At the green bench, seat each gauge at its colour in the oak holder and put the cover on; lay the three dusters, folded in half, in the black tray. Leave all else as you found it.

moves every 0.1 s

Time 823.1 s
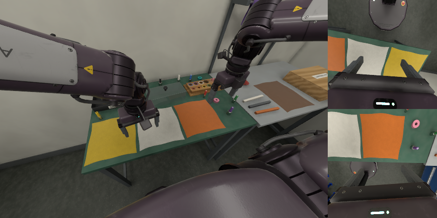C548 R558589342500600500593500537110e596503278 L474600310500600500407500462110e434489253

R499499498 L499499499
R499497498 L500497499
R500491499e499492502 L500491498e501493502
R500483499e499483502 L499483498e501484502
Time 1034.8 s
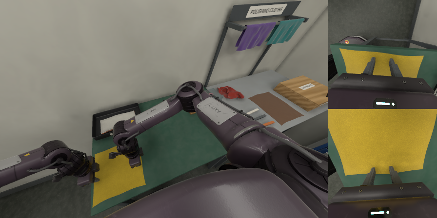C548 R459670301500600501467499594040e521570326 L409670283500600500466500594040e370557237

R501506499499500500500 L501505499
hold
L501500499
hold
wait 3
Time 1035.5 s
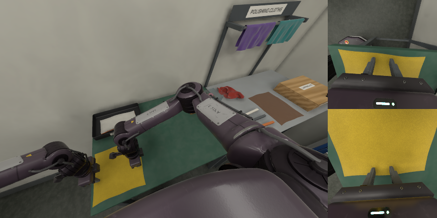C548 R459671301500600500467500594040e521571325 L409671283500600500466500594040e370558237

R501500500 L501499501
hold
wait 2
R501500499 L501500499
hold
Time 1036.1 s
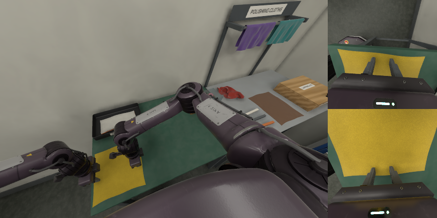C548 R459672301500600500467500594040e521572325 L409671284500600500466500594040e370558237

R501501500 L501500499
L501500500
R501500499 L501501500
R501500499
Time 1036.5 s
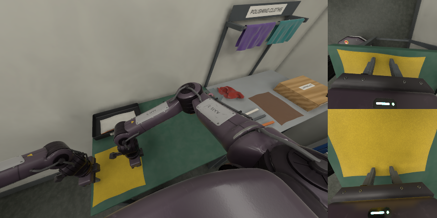C548 R459672301500600500467500594040e521572325 L409672284500600500466500594041e370558238

R501501499
hold
hold
L501501499
hold
hold
R501501499 L501500500
hold
L501501499500500500500
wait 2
R501501499500500500490 L501500499500500500490
R501501499500500500490 L501500499500500500490
R501501499500500500490 L501501500500500500490
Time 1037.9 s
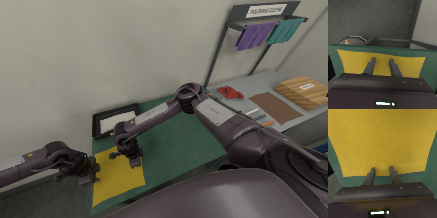C548 R458672301500600500467500594040e521572325 L409672284500600500466500594037e370558238

L501501500500500500490
L501500499500500500490
R501501500500500500490 L501500499500500500490
R501501500500500500490 L501501499500500500490
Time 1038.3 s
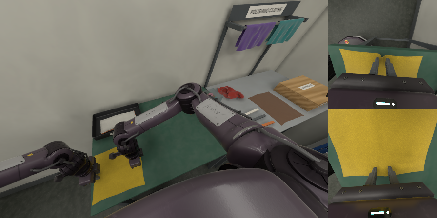C548 R458672301501600500467500594031e520572325 L409672284500600500466500594018e370558238

R501501500500500501490 L501501499500500500491
R501501500500500501490 L501501499500500500494
R502501499500500500490 L501501499500500500495
R502501499500500500490
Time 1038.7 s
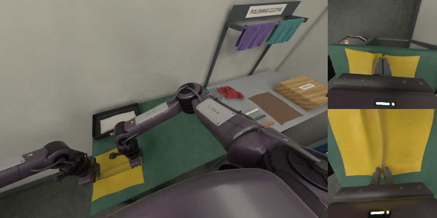C548 R458672301500600500467500594012e521572325 L409672284501600500466500594002e370558238

R502501500500500500494
R502501500500500500495
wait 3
R502502500 L500500499
hold
L501501499
R502501500
hold
hold
R502502500
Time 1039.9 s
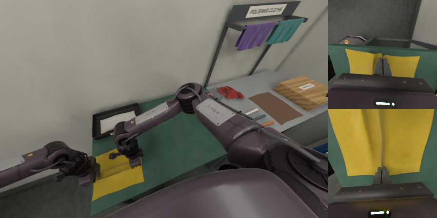C548 R458672301500600500467500594003e521572325 L409672284501600500466500594002e370559238

hold
hold
R502501500
hold
hold
R502502500
hold
hold
R502501500
hold
hold
R502502500
hold
hold
R502501500
hold
hold
R502502500
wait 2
R502501500
L500502499
L500501499
R502502500
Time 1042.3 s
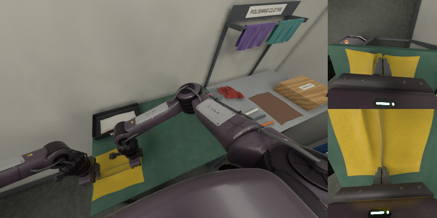C548 R458672301500600500467500594003e521572325 L409672284501600500466500594002e370559238

hold
hold
hold
hold
R502501500
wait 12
R502498500 L501497499
R502493500 L500493499
R501489500 L500489499
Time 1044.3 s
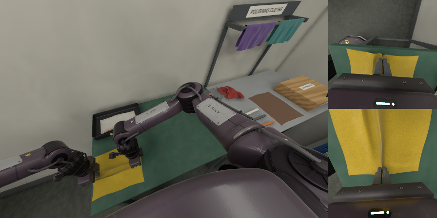C548 R458671301500600500467500594003e521571325 L409671284501600500466500594002e370558237

R502486500 L501486499
R502484499 L502484499
R501482500 L501482500
R501480500e497484502 L501480500
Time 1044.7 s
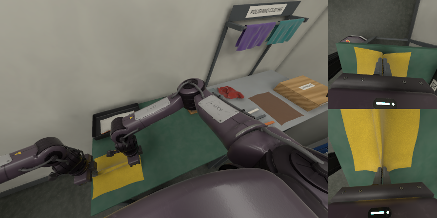C548 R458663301500600500467500594003e522568327 L409663284501600500466500594002e369555235

R501478500e497476503 L501478499
R501477499e497478502 L501477499
R501477499e497478501 L501477500
R502477500e497475501 L501477500
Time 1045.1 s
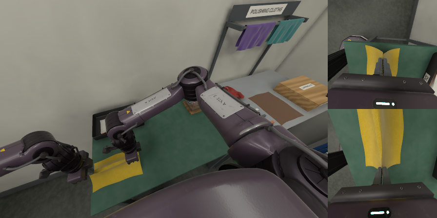C548 R458653301500600500467500594003e521558328 L409653284501600500466500594002e369551232

R502477500 L501477499
R501477499e497472498 L501477500
R501478499e497467497 L501477499
R501479500e498472496 L501479499
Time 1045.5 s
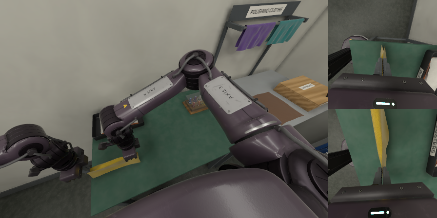C548 R458643301500600500467500594003e521545327 L409643284501600500466500594002e368548229

R501481500 L501481499
R502483499 L501483500
R502485500 L501484500
R501487500e500489498 L501486500e502490501
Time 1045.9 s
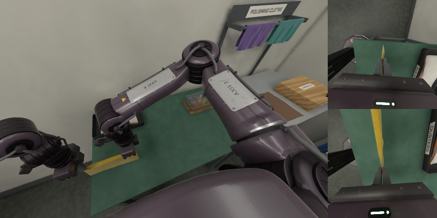C548 R458636301500600500467500594003e522540326 L409636284501600500466500594002e368545227

R501488499e499487497 L501489500e503489503
R501490499e499488497 L501490499e503491503
R501492499e499489497 L501492499e502493501
R502496500
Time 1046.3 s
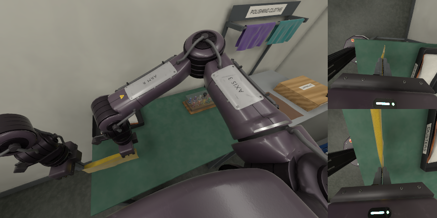C548 R458632301500600500467500594003e522534325 L409632284501600500466500594002e369541227

L502498499
hold
hold
R501499499
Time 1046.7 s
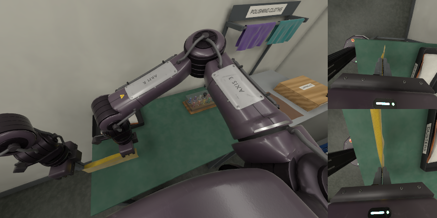C548 R458632301500600500467500594003e522533325 L409632284501600500466500594002e369541227

hold
hold
hold
hold
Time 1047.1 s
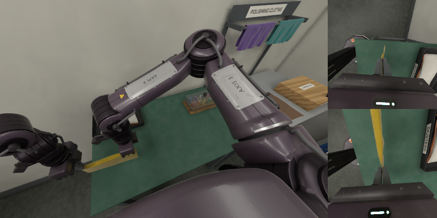C548 R458632301500600500467500594003e522533325 L409632284501600500466500594002e369541227

hold
hold
R501499503 L500499503
R500499508501500500500 L500499508
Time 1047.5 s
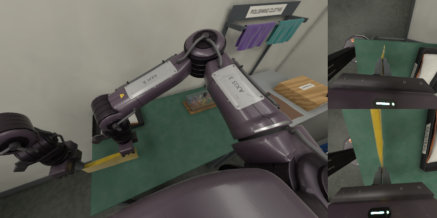C548 R458632302500600500467500594003e522533325 L409632285501600500466500594002e369541227

R500499512 L500498511501500501500
R500498513501500501500 L499498514
R499498516502500501500 L498498516501500501500
R498498519 L498497518502500501500
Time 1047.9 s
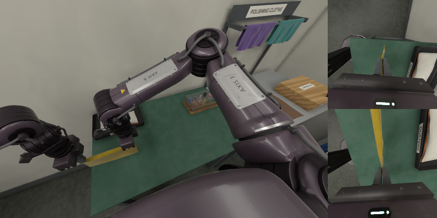C548 R457632309499600502467498594003e523533325 L408632292499600502466498594002e370540232

R498497521502500501500 L498497520502500501500
R497497524503500501500 L497497523503500501500
R497497526503500501500 L497497526503500501500
R497497528503500501500e500496499 L497497527503500501500e507495518
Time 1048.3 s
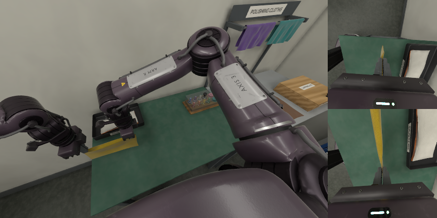C548 R455631320498600506467494594003e524532325 L406631303498600505466494594002e372539237

R497497529504499502500e499495498 L497496528504500502500
R496497529505499502500 L496496529504499502500
R496496529504500502500 L496497528504499502500
R496496529504500501500 L496496528505500502500
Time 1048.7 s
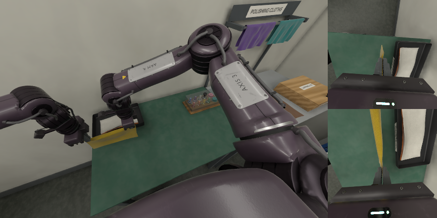C548 R453629334496599511466488593003e524531325 L404630316496599511466488593002e375538244

R496497529505500501500 L496496529505500502500
R496497528505500502500 L496497528504500502500
R495497528504500502500 L495498528505500502500
R495498529505499502500 L494497528505500502500e509498515
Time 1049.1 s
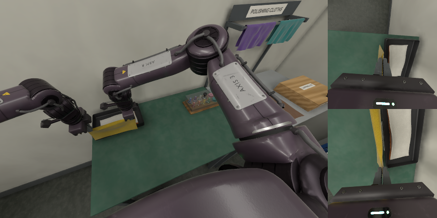C548 R451629345494598517466482592003e523531325 L402629327494598517466482592002e378538250

R494498528505499502500 L493497528505499502500
R493498528505500502500e491504498 L493498528505499502500
R492499529505500502500e489504497 L492499527505500502500
R492499528504500502500e488505497 L491499527505500502500
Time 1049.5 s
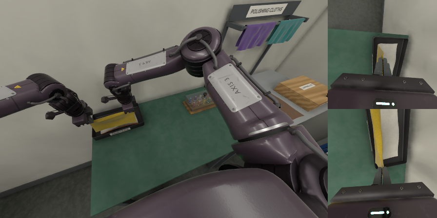C549 R446628360491596525466474590003e520532324 L397628341491596525466474590002e381538256

R491499527504500502500 L491499527504500502500
R491499527505499502500 L491499527504499502500
R491499528505500502500 L490499527505499502500
R491499527504500502500 L490499526505500502500
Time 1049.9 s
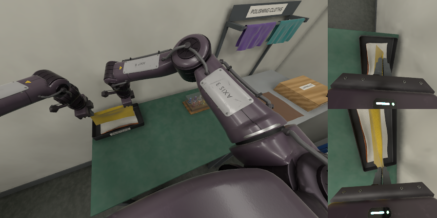C549 R442629372488595531467467588003e515536322 L393629354488594531466467588002e385540262

R491499526504500502500 L490499525504500502500
R491499526504500501500 L491500525504500502500
R492502524504500501500 L492502524
R493504521e482526493 L493504521503499501500
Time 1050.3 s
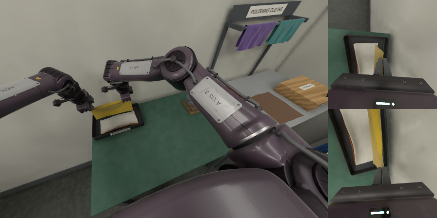C549 R437629384487593535467462586003e508541320 L389630365487593535467463587002e391543268

R494508518503500501500e482531494 L494507517503499501500
R496511514503500501500 L495510513503500501500
R498511510 L497511510
R499511507502500501500 L498512507502500501500
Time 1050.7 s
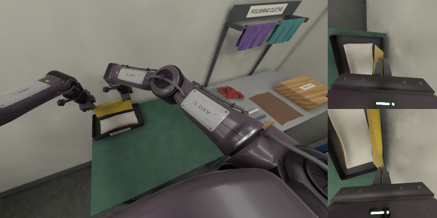C549 R434635390486592538467460585003e502552316 L386635371486592538467460585002e395548272

R500511504 L499511504
R502510501 L500510502501500501500
R503508499501500501500 L500507501
R503506499 L501506500
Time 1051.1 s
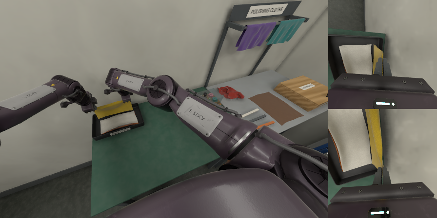C549 R434639392485591539468458585003e498558314 L385639373485591539467458585002e397551274

R504503499501500500500
hold
R504498496
hold
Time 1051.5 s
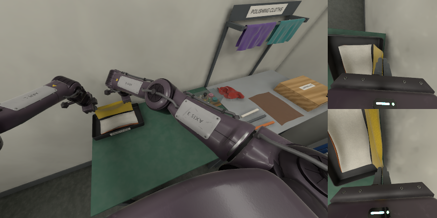C549 R433640393485591540467458585003e497560312 L385640373485591539467458585002e397552274

hold
L502499499
hold
hold
